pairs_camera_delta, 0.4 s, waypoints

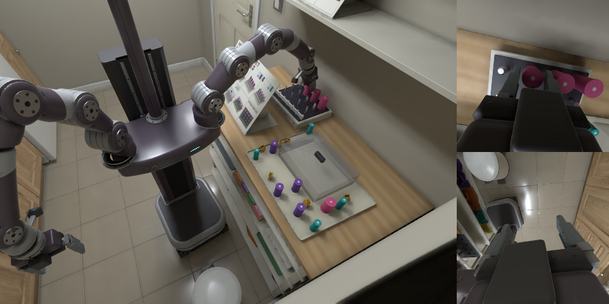R -478 304 649, 0 62 79, -86 41 -31, 94. L 434 -354 1217, 37 42 83, 44 71 -55, 50. Base. Camera 840, 0 -62 -79

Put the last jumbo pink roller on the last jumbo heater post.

R: position x=+0 y=+0 z=+0 | L: position x=-1 y=-15 z=-38 rotation rx=+0.0 ry=+1.0 rz=+1.3 | base forward=+0 left=+0 turn_left=+0.0
